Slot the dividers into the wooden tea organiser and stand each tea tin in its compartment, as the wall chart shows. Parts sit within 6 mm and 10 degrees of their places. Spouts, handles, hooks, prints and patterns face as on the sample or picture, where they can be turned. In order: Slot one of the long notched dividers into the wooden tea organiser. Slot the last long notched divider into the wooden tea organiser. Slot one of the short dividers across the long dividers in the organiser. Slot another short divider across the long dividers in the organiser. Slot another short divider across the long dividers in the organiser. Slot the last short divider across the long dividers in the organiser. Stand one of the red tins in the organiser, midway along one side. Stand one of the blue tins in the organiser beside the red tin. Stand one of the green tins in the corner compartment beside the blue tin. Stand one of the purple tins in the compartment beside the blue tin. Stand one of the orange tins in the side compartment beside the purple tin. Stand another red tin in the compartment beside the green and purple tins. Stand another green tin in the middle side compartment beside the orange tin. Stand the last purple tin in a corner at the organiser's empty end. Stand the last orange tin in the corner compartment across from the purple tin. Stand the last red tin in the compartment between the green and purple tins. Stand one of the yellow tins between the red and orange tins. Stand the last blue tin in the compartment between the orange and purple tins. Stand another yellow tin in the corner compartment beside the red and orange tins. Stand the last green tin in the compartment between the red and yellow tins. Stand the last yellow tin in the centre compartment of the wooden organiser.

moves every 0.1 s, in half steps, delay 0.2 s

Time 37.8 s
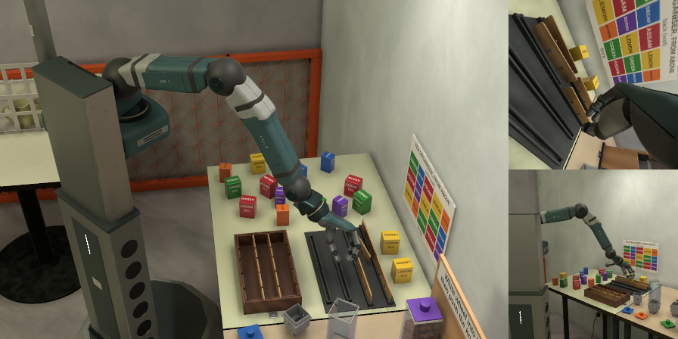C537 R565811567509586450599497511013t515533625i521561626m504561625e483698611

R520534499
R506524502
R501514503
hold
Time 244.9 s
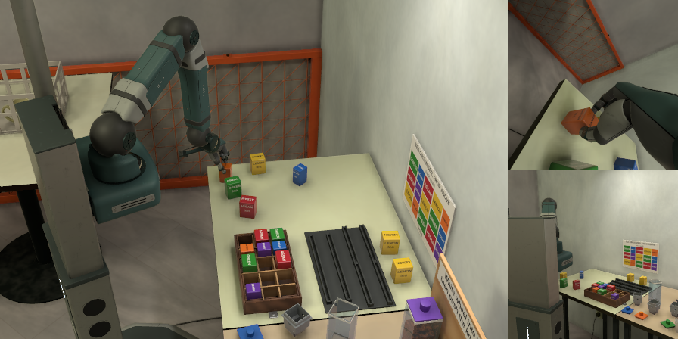C537 R472821689530595495516500599016t515525624i516570625m506543570e450682653

R503500499502508507500
R504500500505520515500
R506502500508534524500m500501499
R507502498511544532500
R507502498513550533500
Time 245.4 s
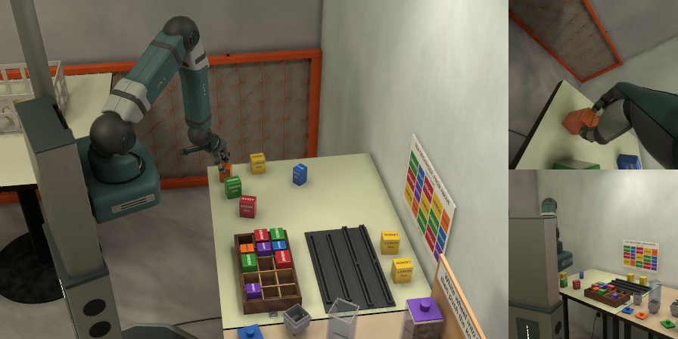C537 R472821689523597495526499597016t515525624i516570625m506543567e451682652

R507502498515550532500
R506502496521550530500
R505504493524550527500
R503504493526550526500
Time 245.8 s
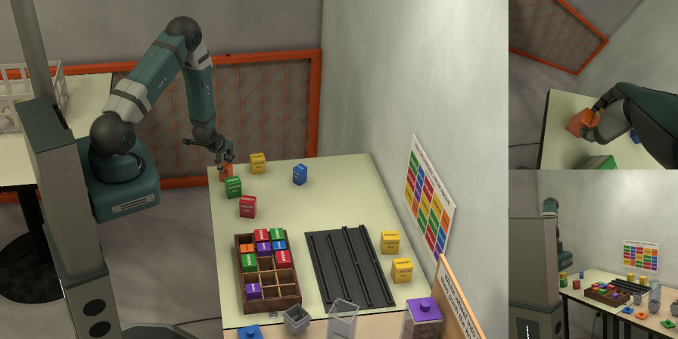C537 R473821689498600502559500581017t514525624i516570625m506544567e453682651

R503504493529548524500
R502506490534548522500
R502506490537546521500
R499506491540540518500
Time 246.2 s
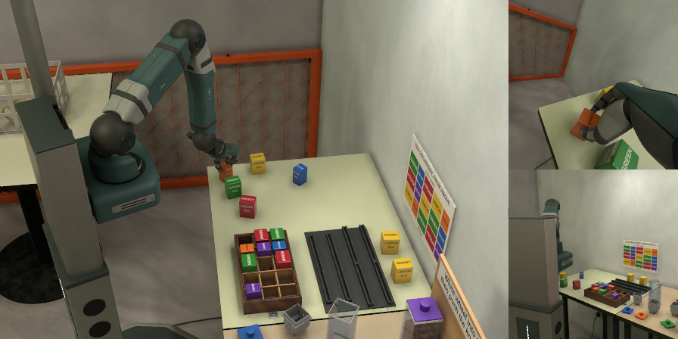C537 R473821688484595526584499554017t514525624i516570625m506544567e455685651

R499508491539534515500
R498506493532526513500
R500504496523516507500
R500504496512508503500
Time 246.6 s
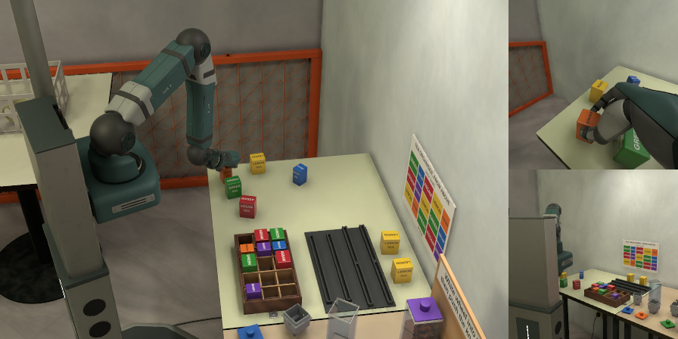C537 R473822688484581556596500527017t515525624i516570625m506544567e458694653

hold
hold
R500502500
Rt501504499i500496499
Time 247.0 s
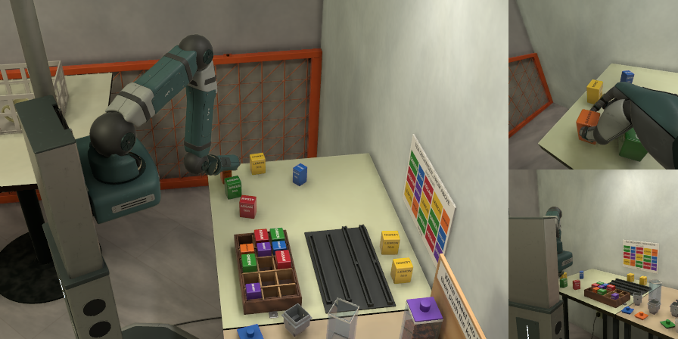C537 R473822688486577563598500522017t515525624i516570625m506544567e459696653

Rt500501500i500499500
Rt500499500i500501500
Rt500497500i500503500
Rt500495500i500505500
Rt500494500i500506500m500499503
Ri500503500m500499505
Rm500500506
R500496500
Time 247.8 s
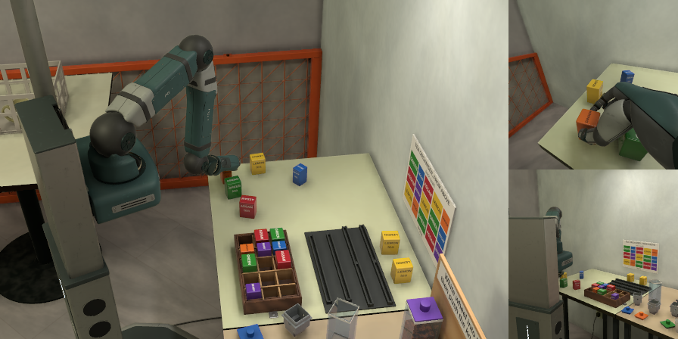C537 R473822688486577563597500522025t515519624i516576625m506544568e459696653

R498478499499498497500m500500503
R497460497495492491500t500497500i500503500
R489458489484478476500
R483468483472462463500
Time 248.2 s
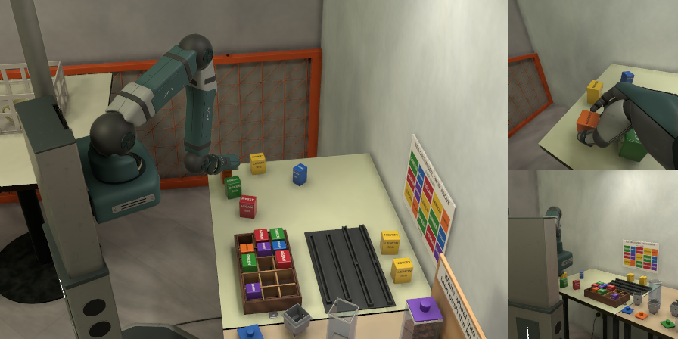C537 R473819687486577562597498524027t515518624i516576625m506544574e458691652

R480478481468456455500
R480486481467454453500
R480490486467452453500
R482492491467452453500
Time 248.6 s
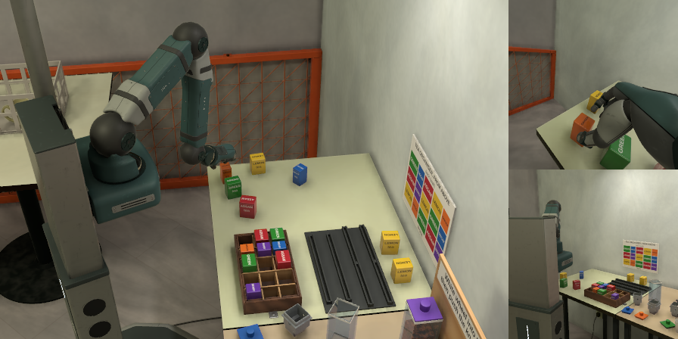C537 R470813683496591542583480551031t515515624i516579625m506543574e455684650

R488494497470450451500
R491494505470450451500
R497494512470450451500
R500496515470452451500
